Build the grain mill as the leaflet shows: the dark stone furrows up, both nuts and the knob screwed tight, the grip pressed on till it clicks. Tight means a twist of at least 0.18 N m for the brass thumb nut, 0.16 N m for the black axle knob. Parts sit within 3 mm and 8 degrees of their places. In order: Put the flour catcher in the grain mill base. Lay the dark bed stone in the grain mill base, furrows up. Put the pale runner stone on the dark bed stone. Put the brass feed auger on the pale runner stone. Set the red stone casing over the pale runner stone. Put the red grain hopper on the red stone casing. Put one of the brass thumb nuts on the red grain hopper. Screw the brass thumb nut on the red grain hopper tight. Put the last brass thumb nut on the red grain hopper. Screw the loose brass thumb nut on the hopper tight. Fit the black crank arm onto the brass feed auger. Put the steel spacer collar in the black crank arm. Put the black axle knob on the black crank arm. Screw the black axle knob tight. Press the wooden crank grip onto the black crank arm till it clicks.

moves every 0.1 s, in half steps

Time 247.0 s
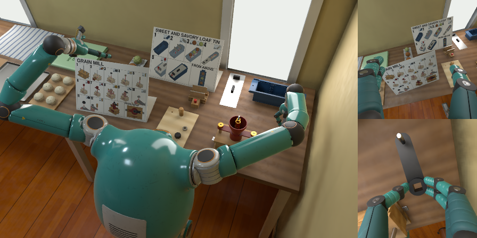C551 R617807490502600499572498431027t500477645i512520646m488521646e594733421 L404705518535561571581519445126t500575645i512426647m488426647e333713442

R434422481499562494500
R433422483499562494500
R433420483498560496500
R433418483498560496500
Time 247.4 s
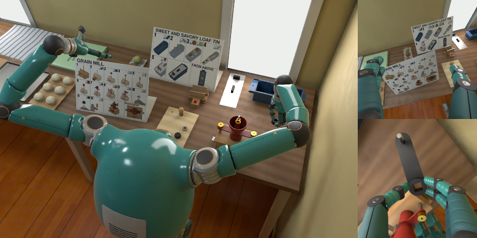C551 R602790486505600497534495406027t500477645i512520646m488521646e594723414 L404705518535561571581518445126t500575645i512426647m488426647e333713442

R431420487501558494500
R429424491501556494500
R422432492501556494500
R416440495501556494500e484464516
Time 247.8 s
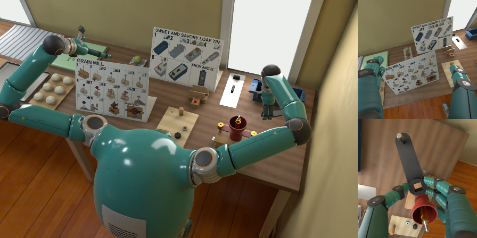C551 R586774483507600495492496400027t500477645i512520646m488521646e592717412 L404705518535561571581519445126t500575645i512426647m488426647e333713442

R410452495501554494500
R404464492501552494500
R401484488501552492500
R407502484501548492500
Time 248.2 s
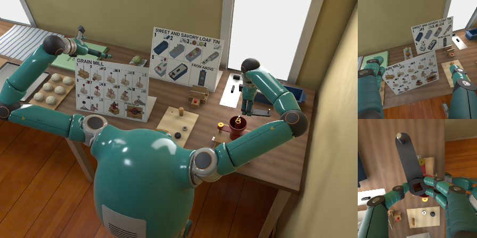C551 R566767481510599493454498411027t500477645i512520646m488521646e588711417 L404705518535561571581519445126t500575645i512426647m488426647e333713442

R443506488500530496500
hold
R500500500
hold
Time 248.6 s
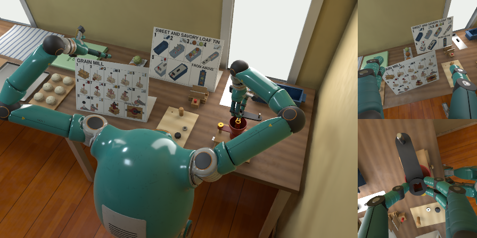C551 R558768480511599492442500418027t500477645i512520646m488521646e587710419 L404705518535561571581518445126t500575645i512426647m488426647e333713443

R500502500
R500512500
R500522500
R500526502
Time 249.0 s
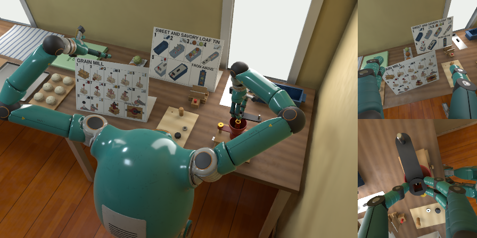C551 R558770480510599492443499418027t500477645i512520646m488521646e588711419 L404705518535561571581518445126t500575645i512426647m488426647e333713442

R498524502500498498500
R498522500
R498520500500498500500
R500512500
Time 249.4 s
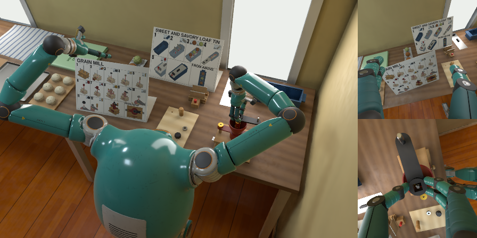C551 R558775480511599492444500417027t500477645i512520646m488521646e588712420 L404705518535561571581518445126t500575645i512426647m488426647e333713442

hold
hold
hold
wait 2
R502498500
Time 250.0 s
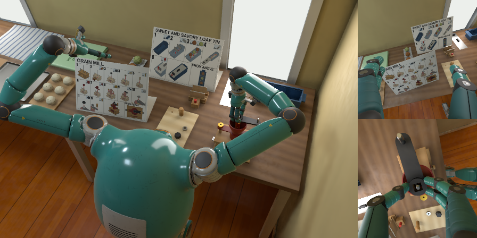C551 R558776480511599492444499417027t500477645i512520646m488521646e588713420 L404705518535561571581518445126t500575645i512426647m488426647e333713442

hold
R500498500
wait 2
R498500500498502500500
R496502500
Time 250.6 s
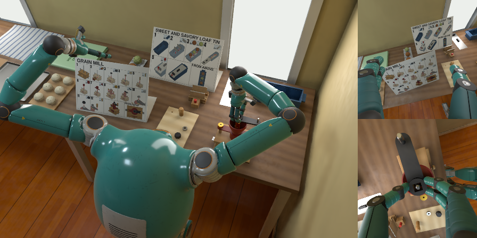C551 R558776480511599491443499418027t500477645i512520646m488521646e588713420 L404705518535561571581518445126t500575645i512426647m488426647e333713442

R498504500
R498504500
R500506500
R500508500
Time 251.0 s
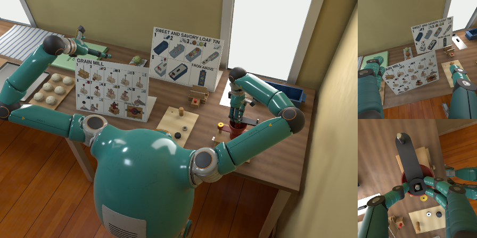C551 R558778480511599491443499418027t500477645i512520646m488521646e588713421 L404705518535561571581518445126t500575645i512426647m488426647e333713442

hold
hold
hold
R500504500
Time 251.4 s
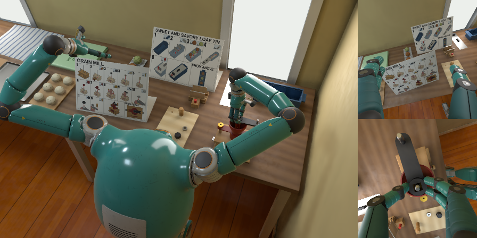C551 R558778480511599491443499418027t500477645i512520646m488521646e588713421 L404705518535561571581518445126t500575645i512426647m488426647e333713442

R500510500
R498512500
R498510498e498494500
R500506498e498498502
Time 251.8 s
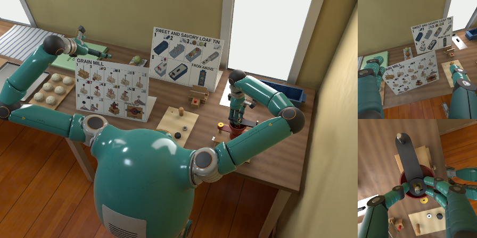C551 R558781480511599491443499418027t500477645i512520646m488521646e588713421 L404705518535561571581518445126t500575645i512426647m488426647e333713443

hold
hold
hold
R500502500
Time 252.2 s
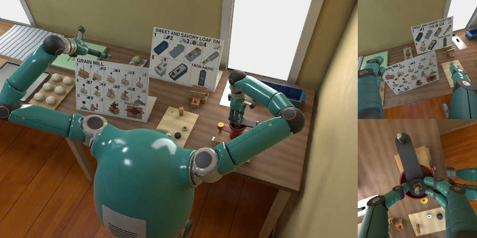C551 R558781480511599491443499418027t500477645i512520646m488521646e588714421 L404705518535561571581518445126t500575645i512426647m488426647e333713442

R500502500500502500500t500516494i500487495m500487496
R500502500t500506499i500496499m500495499
Rt500499500i500501500m500501500
Rt500498500i500502500m500502500
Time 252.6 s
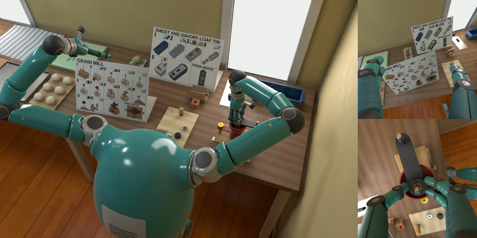C551 R558781480510599491442499418029t500476645i512521646m488522646e588714421 L404705518535561571581518445126t500575645i512426647m488426647e333713442

Rt500497500i500503500m500503500
Rt500497500i500504500m500504500
Rt500491500i500510500m500509500
Rt500493500
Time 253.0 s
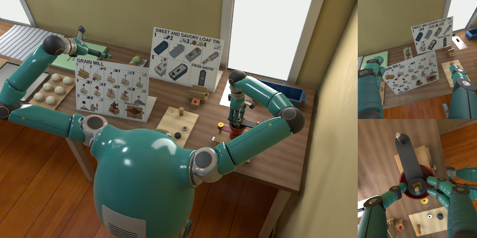C551 R558781480511599491442499418043t500469645i512529646m488529647e588714421 L404705518535561571581518445126t500575645i512426647m488426647e333713442

Rt500496500i500506500
hold
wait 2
R500484500
R498470500
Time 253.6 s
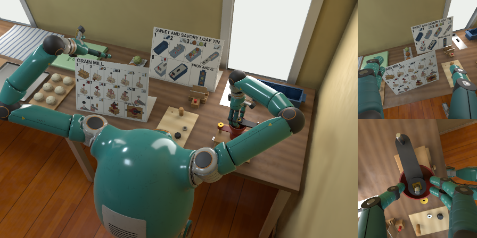C551 R558780480511599491442499418049t500467645i512532646m488532646e588714421 L404705518535561571581518445126t500575645i512426647m488426647e333713442

R498458502
R496456504
R498472504
R498492502
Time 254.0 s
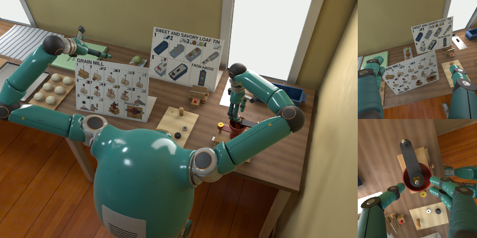C551 R557772480510599491442499418049t500467645i512532646m488532646e587711421 L404705518535561571581518445126t500575645i512426647m488426647e333713442

R500500500
hold
hold
Rt500494502i500506502m500506502
Rt500482504i500520504m500519504
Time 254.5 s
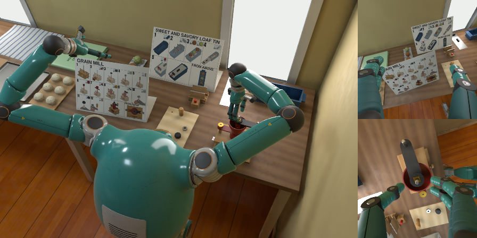C551 R557772480510599491442499418056t500463647i512536648m488536648e587711421 L404705518535561571581518445126t500575645i512426647m488426647e333713442

Rt500467502i500528502m500528502
Rt500466498i500534498m500534498
hold
Rt500489497
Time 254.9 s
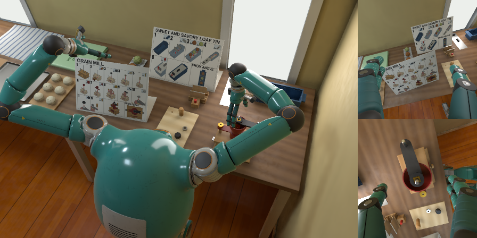C551 R557772480510599491442499418126t500428646i512571648m488571648e587711421 L404705518535561571581518445126t500575645i512426647m488426647e333713442

Rt500495498
Rt500498499
R494504501500496500500t500504500i500497499m500497499
R465522512500480504500t500513500i500489499m500489499e489500527
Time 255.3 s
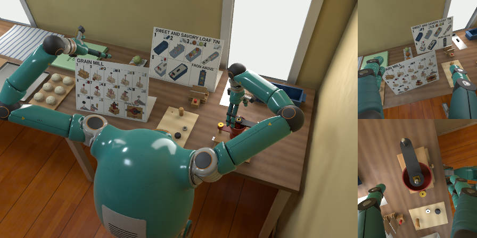C551 R556773481510599491445499417125t500428646i512571647m488570647e587711421 L404705518535561571581519445126t500575645i512426647m488426647e333713442

R431544525497464506500i500489500m500489500e480502552
R414556531499456508500t500510500i500489500m500489500
R414558531499456508500t500507500i500488500m500489500
R417556530501454508500t500505500i500489500m500489500
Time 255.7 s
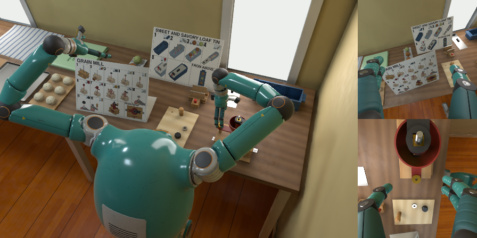C551 R538785487508599493474495403097t500442646i512555647m488555647e582714435 L404705518535561571581518445126t500575645i512426647m488426647e333713443

R419558528501454508500t500505500i500489500m500489500
R417558530501452508500t500506500i500488497m500489498
R416556534501452508500t500507500i500488493m500489494
R416558534501452508500t500508500i500487487m500488488
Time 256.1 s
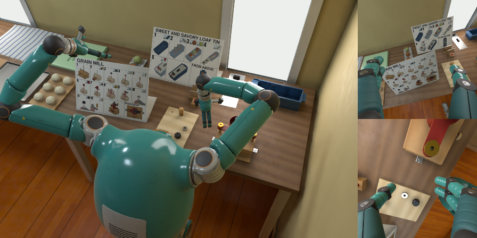C551 R522796493505600495506495400078t500448646i512542644m488543645e574721450 L404705518535561571581519445126t500575645i512426647m488426647e333713443

R418560534501452506500t500509498i500488487m500488486e447536561
R422564534503450506500t500509494i500490491m500489490e446538557
R426566535503450506500t500509491i500497496m500495495
R432574533503450506500t500510488i500497499m500497499
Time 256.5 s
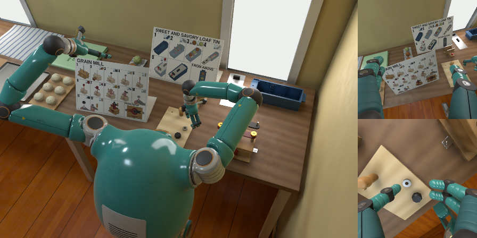C551 R502812502502600498547497412051t500461639i512529631m488529631e562730463 L404705518535561571581518445126t500575645i512426647m488426647e333713443

R438568534505452507500t500511489i500497500m500497500
R464544520504470504500t500509493m500497500
Rt500504500i500498499m500498499
R500500500502498500500i500495498m500494498
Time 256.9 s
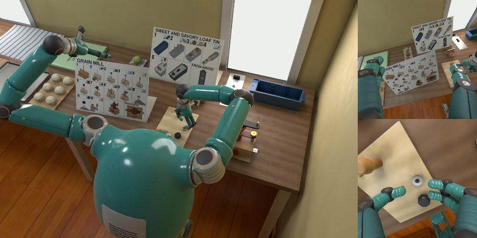C551 R496819506500600500562500422038t500471631i512526630m488526630e555738468 L404705518535561571581518445126t500575645i512426647m488426647e333713443

Rt500499499i500500499m500499500
Rt500502498i500501501m500501501
R500504500i500502501
R498524502t500502499
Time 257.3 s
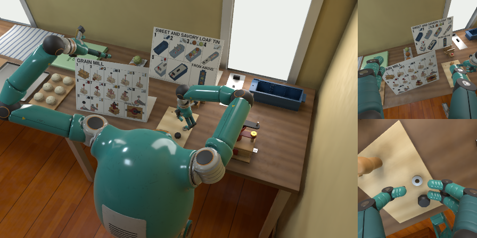C551 R496820506500600500563500422037t500472630i512526630m488526631e555738468 L404705518535561571581518445126t500575645i512426647m488426647e333713443

R498544502
R498548500
R500538500t500505500i500496500m500495500
R500524500i500495500
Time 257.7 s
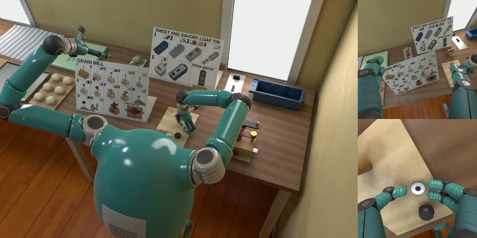C551 R495830506500600500563500422032t500475629i512524630m488524631e554744469 L404705518535561571581518445126t500575645i512426647m488426647e333713443

R500512500t500505500i500495500m500495500
Ri500495500m500495500
Rt500502500i500495500m500495500
Rt500502500i500495500m500495500
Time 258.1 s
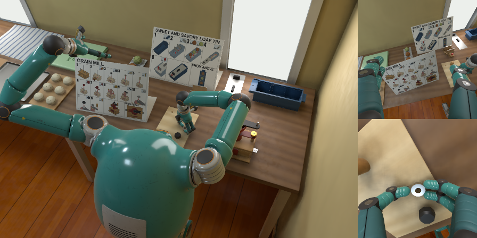C551 R495830506500600500563500422023t500478630i512519630m488519631e554745469 L404705518535561571581518445126t500575645i512426647m488426647e333713443

Rt500503500i500495500m500495500
Rt500504500i500495500m500495500
Rt500499500i500495500m500499500
Rt500500499i500500499m500498499
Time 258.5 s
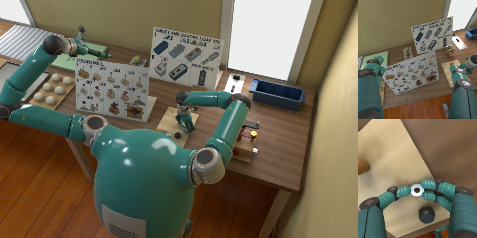C551 R495830506500600500563500422018t500479630i512514631m488515631e554745469 L404705518535561571581518445126t500575645i512426647m488426647e333713443

Rt500503498i500499499m500497498
Rt500505498
R500498500t500505498i500497499m500496498
R500490500
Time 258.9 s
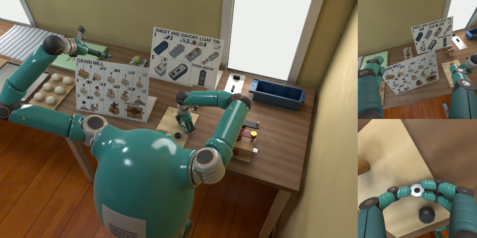C551 R495830506500600500563500422017t500481629i512514631m488515631e554745469 L404705518535561571581518445126t500575645i512426647m488426647e333713443

R500478500m500495498
R500458500
R500446502
R500460500
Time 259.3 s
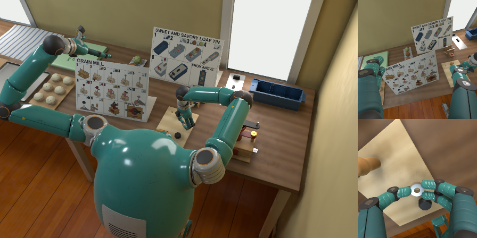C551 R495821506500600500563500422017t500481629i512514631m488515631e555740468 L404705518535561571581518445126t500575645i512426647m488426647e333713443

hold
hold
hold
R517462494500530500500
R534424485500558500500e533446473
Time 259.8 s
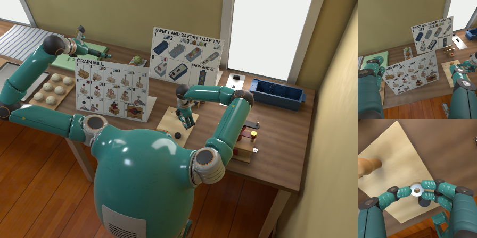C551 R497817505500600500556500417017t500481629i512514631m488515631e556737467 L404705519535561571581518445126t500575645i512426647m488426647e333713443

R542410482500568502500t500504499i500496498e540434464
R546416479498570502500m500495497
R553422475498570500500t500505498i500495498m500494497
R557422474498568500500
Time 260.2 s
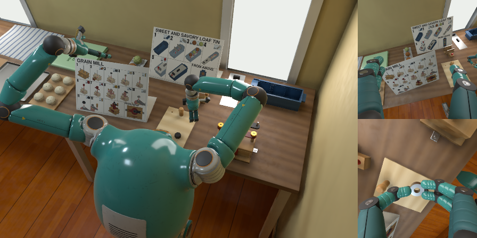C551 R507799501499600500507501400017t500481629i512514631m488515631e566724458 L404705518535561571581518445126t500575645i512426647m488426647e333713443

R563428470496568502500
R570434469498570502500
R574438467498570500500
R576440468496568500500
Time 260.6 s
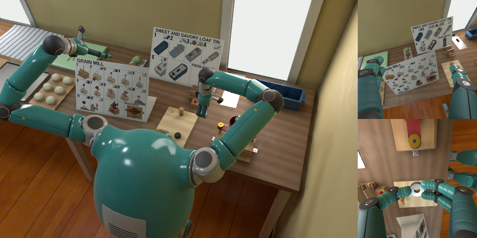C551 R522784494497600500456499410016t500481629i512514631m488514631e577715443 L404705518535561571581518445126t500575645i512426647m488426647e333713443

R582446468496568500500t500503499i500497498m500496498e536470425
R585452471496568500500t500504499i500496498m500495498
R590462469496570500500i500497498m500496498
R594476466496570500500
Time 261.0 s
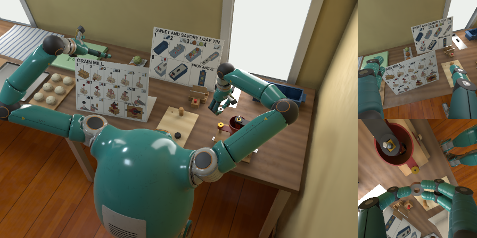C551 R540773487496600499417496445017t500481630i512514631m488515631e585711426 L404705518535561571581518445126t500575645i512426647m488426647e333713442

R594490462496568500500
R588500463496562500500
R555504476498540500500
R519502492
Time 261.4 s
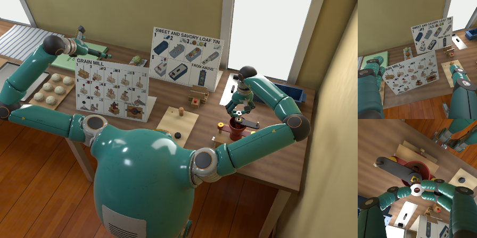C551 R558772479495600499401495485017t500481630i512514631m488515631e590712412 L404705518535561571581518445126t500575645i512426647m488426647e333713442

hold
hold
hold
hold
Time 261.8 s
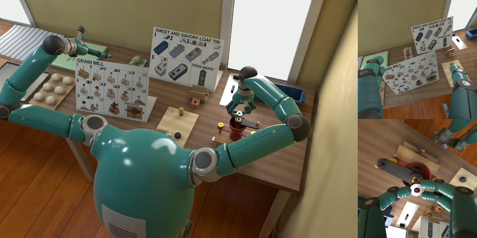C551 R558773480495600499401495485017t500481630i512514631m488515631e590713412 L404705518535561571581518445126t500575645i512426647m488426647e333713442

R500504500500500498500
R500508500498500496500
R500510500
R500510500
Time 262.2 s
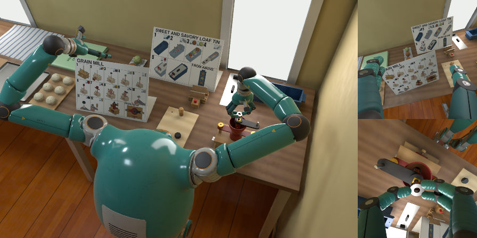C551 R558774480497600498401497485017t500481630i512514631m488515631e590713413 L404705518535561571581518445126t500575645i512426647m488426647e333713443

R500510498
R500512498
R500508500
hold
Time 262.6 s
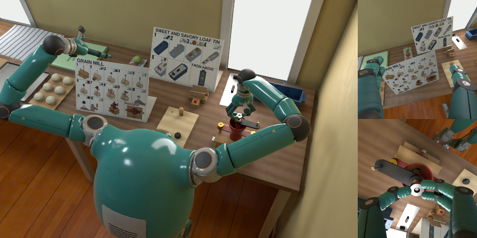C551 R558776479497600498401497485017t500481630i512514631m488515631e591713413 L404705518535561571581518445126t500575645i512426647m488426647e333713443

hold
R500506500
R500512500
R500516500
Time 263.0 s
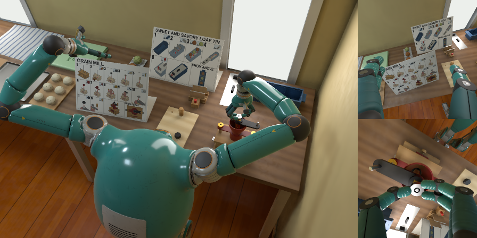C551 R558778479497600498401497485017t500481630i512514631m488515631e591714413 L404705518535561571581518445126t500575645i512426647m488426647e333713443

R500514500
R500512500e500496498
R500510500
R500506500
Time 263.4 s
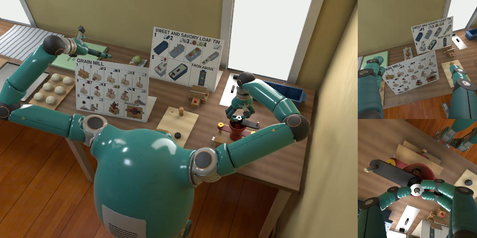C551 R558780479497600498401497485017t500481630i512514631m488515631e591714413 L404705518535561571581518445126t500575645i512426647m488426647e333713443

hold
hold
R500500500t500503499
R500498500t500501500i500499500m500499500
Rt500499500i500501500m500501500
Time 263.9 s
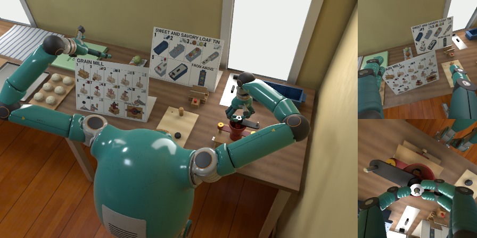C551 R558780479497600498401497485017t500480630i512514631m488515631e591714413 L404705518535561571581518445126t500575645i512426647m488426647e333713443

Rt500498500i500502500m500502500
Rt500497500i500504500m500504500
Rt500495500i500505500m500505500
Rt500493500i500510499m500510499
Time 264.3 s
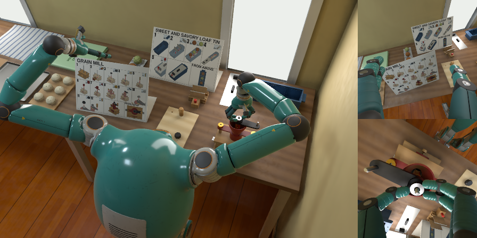C551 R558780479497600498401497485024t500477630i512518631m488518632e591714413 L404705518535561571581518445126t500575645i512426647m488426647e333713443

Rt500495500i500508500m500508499
Ri500506500
Rt500500499
R500498500
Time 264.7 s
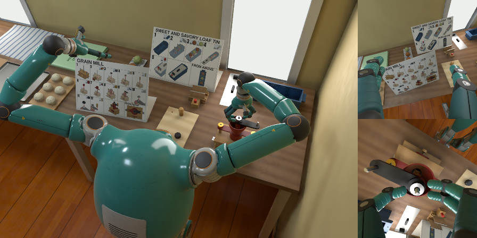C551 R558780479497600498401497485036t500472630i512526631m488526631e591714413 L404705518535561571581518445126t500575645i512426647m488426647e333713443

R500474500
R502444500
R502452500
R500480500
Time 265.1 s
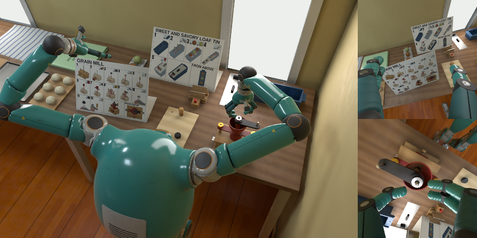C551 R558772479497600499401497485036t500473629i512526631m488526631e590712412 L404705518535561571581518445126t500575645i512426647m488426647e333713442

hold
hold
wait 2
Rt500499502i500501501m500501501
Rt500492509i500509508m500509508
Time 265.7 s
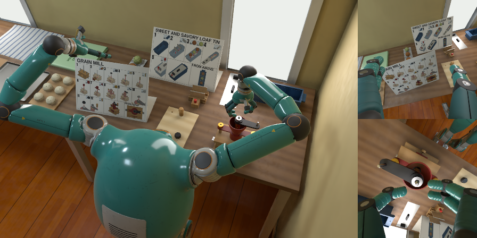C551 R558772479497600498401497485037t500473630i512526631m488526631e590712412 L404705518535561571581518445126t500575645i512426647m488426647e333713443

Rt500477516i500526516m500526516
Rt500463514i500539514m500538514
Rt500463507i500533507m500533507
Ri500518501m500518501
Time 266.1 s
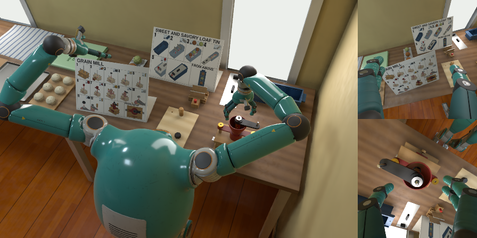C551 R558772479497600498401497485110t500437647i512564647m488564647e590712412 L404705518535561571581518445126t500575645i512426647m488426647e333713443

Rt500488498i500510499m500510499
Rt500496499
hold
R492502503502490500500t500508500i500492500m500492500
